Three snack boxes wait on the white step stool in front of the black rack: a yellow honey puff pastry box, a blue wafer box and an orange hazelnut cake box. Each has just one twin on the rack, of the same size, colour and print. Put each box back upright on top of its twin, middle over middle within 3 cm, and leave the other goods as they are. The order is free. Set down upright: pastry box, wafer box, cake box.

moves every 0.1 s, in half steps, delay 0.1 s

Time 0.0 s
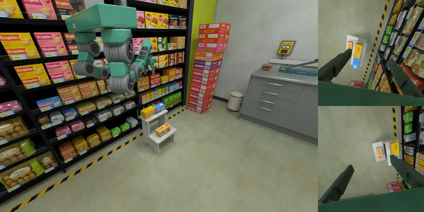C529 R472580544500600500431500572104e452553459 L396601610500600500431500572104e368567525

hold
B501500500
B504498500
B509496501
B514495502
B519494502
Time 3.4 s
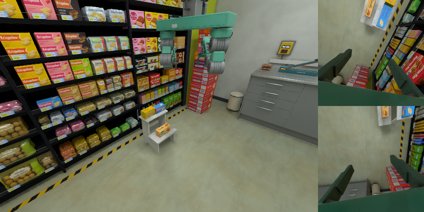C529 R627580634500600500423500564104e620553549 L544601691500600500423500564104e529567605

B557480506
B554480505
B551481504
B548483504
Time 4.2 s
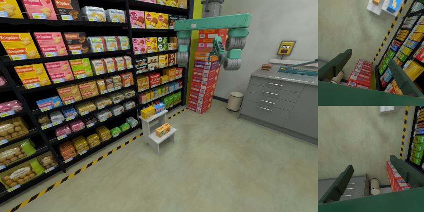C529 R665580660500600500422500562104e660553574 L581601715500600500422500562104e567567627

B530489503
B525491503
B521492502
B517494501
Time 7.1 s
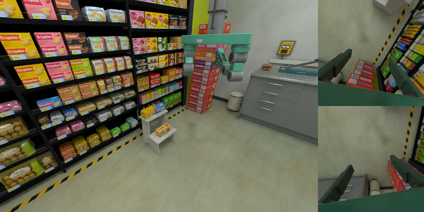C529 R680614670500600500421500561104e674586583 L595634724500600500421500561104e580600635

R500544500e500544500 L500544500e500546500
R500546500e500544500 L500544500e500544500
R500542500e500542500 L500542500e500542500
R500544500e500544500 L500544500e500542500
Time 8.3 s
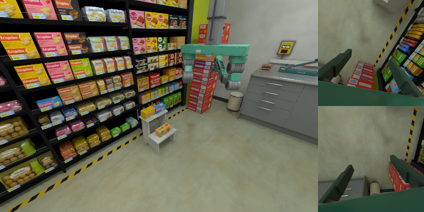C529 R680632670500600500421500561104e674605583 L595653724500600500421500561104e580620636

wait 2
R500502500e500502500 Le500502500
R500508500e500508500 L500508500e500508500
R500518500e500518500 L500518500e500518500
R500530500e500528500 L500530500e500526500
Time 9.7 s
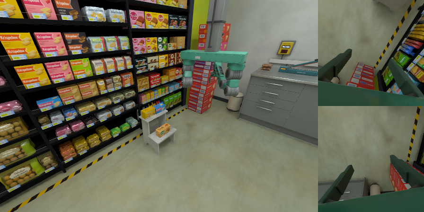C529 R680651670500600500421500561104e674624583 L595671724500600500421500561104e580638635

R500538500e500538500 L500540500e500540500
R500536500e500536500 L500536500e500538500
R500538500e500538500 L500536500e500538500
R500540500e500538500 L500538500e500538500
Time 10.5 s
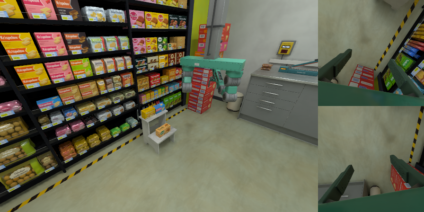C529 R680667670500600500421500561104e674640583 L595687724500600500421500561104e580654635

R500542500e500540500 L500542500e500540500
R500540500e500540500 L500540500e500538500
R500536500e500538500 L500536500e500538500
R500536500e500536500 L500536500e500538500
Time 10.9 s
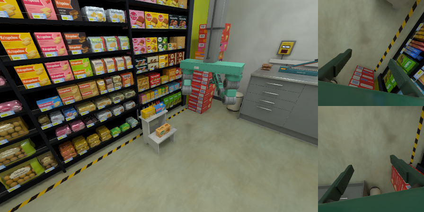C529 R680675670500600500421500561104e674649583 L595696724500600500421500561104e580662635

R500536500e500536500 L500536500e500536500
R500536500e500536500 L500534500e500534500
R500530500e500532500 L500532500e500532500
R500522500e501526503 L500524500e501528503
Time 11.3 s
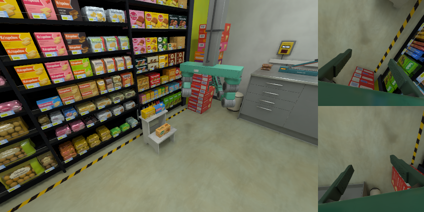C529 R680683670500600500421500561104e674656583 L595703724500600500421500561104e580670635

R500512500e501516503 L500512500e501518503
Re500504500
Re500500500 Le501500503
hold
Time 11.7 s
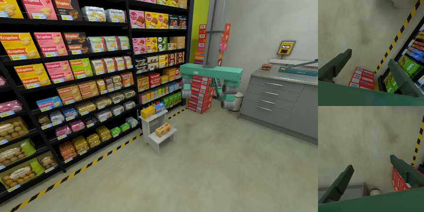C529 R680685670500600500421500561104e674658583 L595705724500600500421500561104e580672636

hold
L500502500
R504508500500498500500 L493506502497500501500
R527532497497488501500 L467524502491502507500
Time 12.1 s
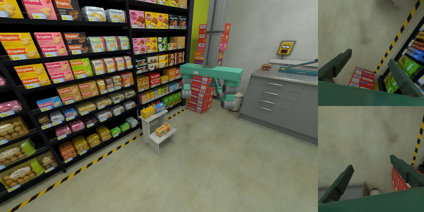C529 R680685670500600500421500561104e674658583 L595705724500600500421500561104e580672636

R550558493495480502500 L437542502482504514500
R565578486494472504500 L417554498475506520500
R574584481492468505500e519528488 L407556492472506523500e495494530
R574584475492468505500e519522488 L402554482474508524500e493498523
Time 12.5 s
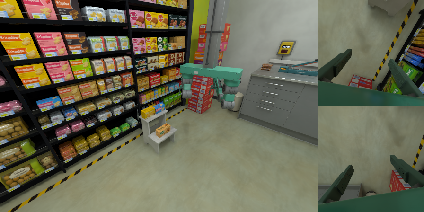C529 R691698668498600496412500547104e677664582 L581714724489598486423500564104e579670641

R573582470490468503500e519520490 L401550473474508524500
R574584462489468502500 L399542462473508526500
R576580458489466502500 L398536453473506526500
R575576449486466503500 L399530444473506526500e491508495
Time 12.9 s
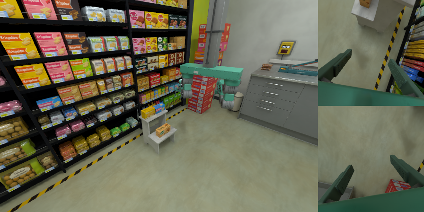C529 R706715662497599488403500525104e681668580 L560724718471590468426500568104e578668643

R573568442484466502500 L403524440473506526500
R574564430483466500500 L405520434472506528500
R572556423481466499500 L410516432472506528500
R568546412477468498500e504504489 L419512433472504528500e496514483
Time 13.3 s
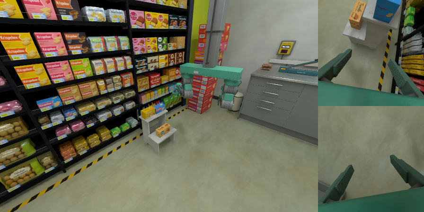C529 R722729649500597476400500501104e684670577 L540729705454575453429500570104e576670641

R564536405475470497500 L425510437474504529500
R558522398474470494500 L433508445474504529500
R551510395472472494500 L442506450474504529500
R545500389471474491500 L450506457474502529500
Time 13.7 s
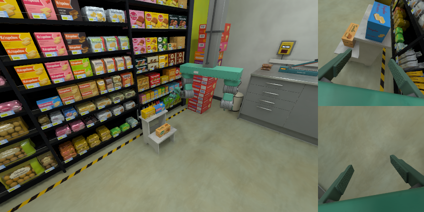C529 R735735629509591460402500478104e683670570 L525731692440555442431500572104e576673639

R538490388472474489500e475516448 L455508461475502527500e496504509
R529482389470476489500e468526443 L449518455482502519500e496508494
R524476387469478486500e463520439 L442526446492502510500
R519470389470478484500e458514435 L444522444e498512476
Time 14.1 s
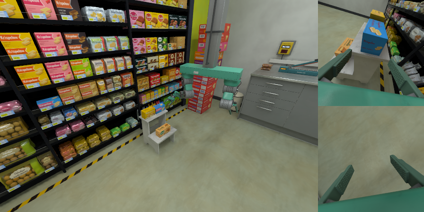C529 R742734605523581445408500461104e676674558 L514734683432535436432500573104e575675637

R514468390470478484500e474506460 L455514455499500502500e501512470
R509464397472478485500 L474506477
R506460400473476481500
R503460403474476479500
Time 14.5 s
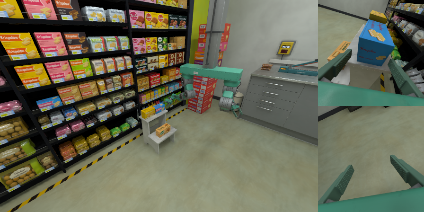C529 R745727583540565436416499446104e667673543 L507736676431534436431500573104e575677633

R498460403474476479500
R494460408474476479500
R492460414476478478500
R494466427480480480500
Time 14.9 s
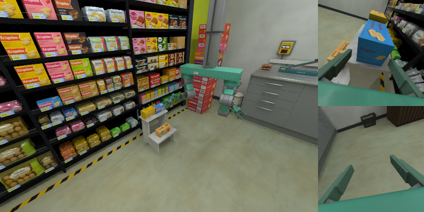C529 R745719563560546434426499432104e654678524 L507736676431534436432500573104e575677633

R494474444485484484500
R497484469493490491500
hold
hold
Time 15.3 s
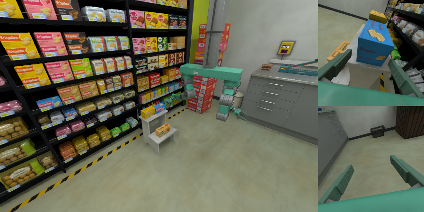C529 R743714553570535438434500425104e648678514 L507736675431534436432500573104e575677633

hold
L497500497
L480500480
L460500464
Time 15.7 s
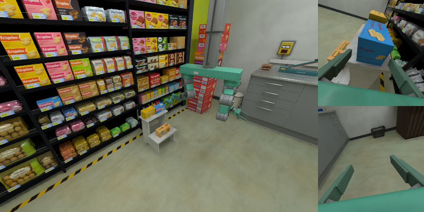C529 R744714554570535438434500425104e648679515 L506736675431534436432500573104e575677632

L449500455
L449500453500500500475
L454500459
L460500465
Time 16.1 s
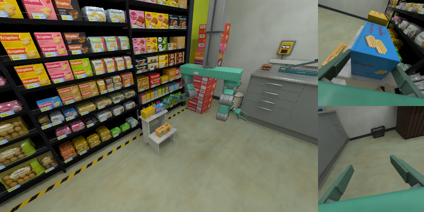C529 R744714553570535438434500425104e648679515 L496736666432534435431500573104e576678627

L476500480
L492500493
hold
hold
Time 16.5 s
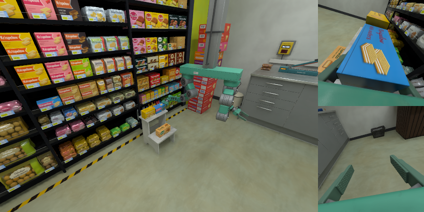C529 R744714553570535438434500425104e648679515 L492736662432534436431500573085e576678626

hold
hold
hold
L506474511
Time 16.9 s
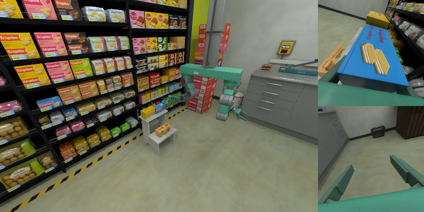C529 R744714553570535438434500425104e648679515 L492736662431534436432500573083e576678626

L513450522500504500500
L505436543500516500500
L492442555499528502500
L479446561499534502500
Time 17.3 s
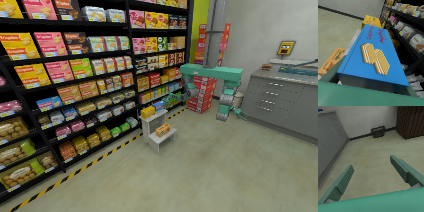C529 R744714553570535438434500425104e648679515 L493725670425534444440500580083e577676623

L473450554500534500500
Re500498500 L469448554500534500500e510504480
Re500496500 L467448552499534502500e510512480
L470452546499528502500e507508488
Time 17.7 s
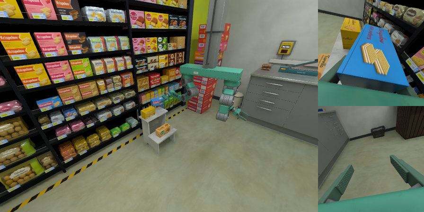C529 R744714553570535438434500425104e648678515 L487715681413534464461500592083e579676619

L477460538500522500500
L487476523
hold
L497498501499500502500
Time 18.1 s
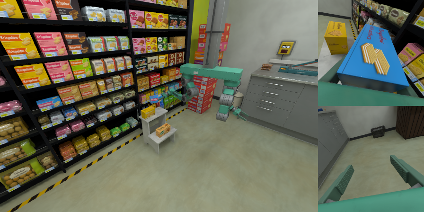C529 R744714553570535438434500425104e648678515 L483709687410535472471500596083e579676619

hold
L500500500
B499501501
B498504503
B496508506
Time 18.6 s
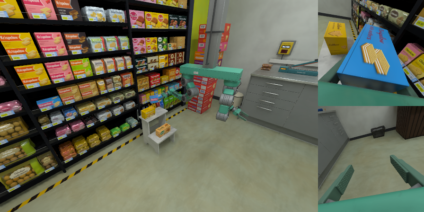C529 R744714554570535438434500425104e648678515 L483710686410534472470500596083e579676619

B493512509
B490516512
B488520515
B486524519
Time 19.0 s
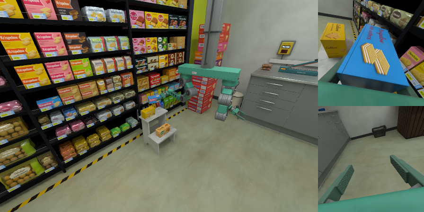C529 R738714558572535440436500423104e642678517 L473710683411534469468500595083e570676618

B485527522
B482531524
B480534526
B478537529
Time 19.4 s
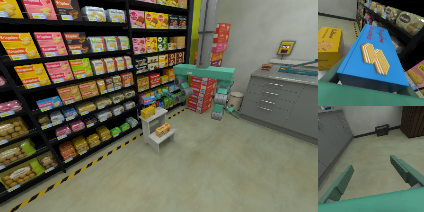C529 R725714568576535445441500419104e632678520 L452710674414534463461500592083e552676616

B476541532
B474544535
B472546536
B470549538
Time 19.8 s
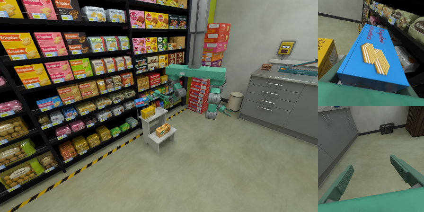C529 R705714581581535453450500413104e617678523 L423710658418534455452500588083e527676610

B469552541
B467554543
L498498499 B466556545
B464558546
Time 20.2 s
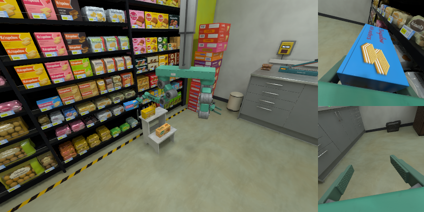C529 R678714593587535464461500408104e597678525 L388710635424534445441500581083e497676600

B463559547
B463559547
R501500498501500498500 B462561549
B462562549
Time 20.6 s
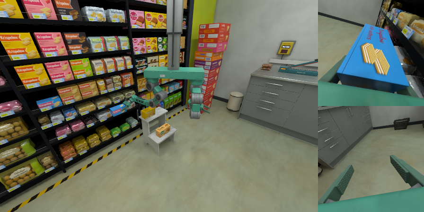C529 R645714603591535477475500403104e576678524 L353710602433534434430500571083e466676583

B462563549
R499500497 B462562549
B461563550
B461563550
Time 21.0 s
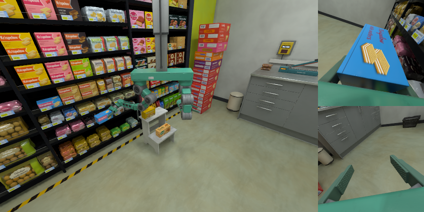C529 R610714609594534491490500400104e553678520 L321709563444534425420500560083e435676561

B461562550
B463561548
B463561548
B463560547
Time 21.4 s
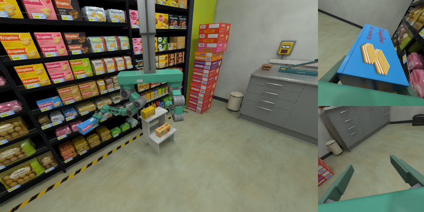C529 R575714608594534505505500400104e532678512 L296710519456534417412500547083e409676536

B464559547
B465557545
B467554543
B468551541
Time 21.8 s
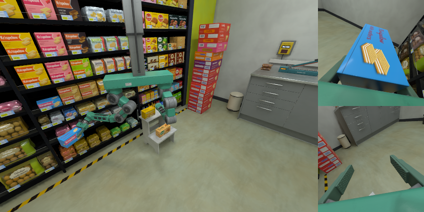C529 R541715603592534518519500402104e513678503 L278709475468534412406500534083e389676508

B470549539
B471548538
B474545535
B475542533
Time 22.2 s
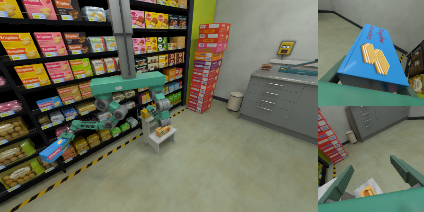C529 R515714595589534529531500405104e499678492 L269710437479534408403500523083e375676484

B477538530
B479535528
B481532525
B483529522
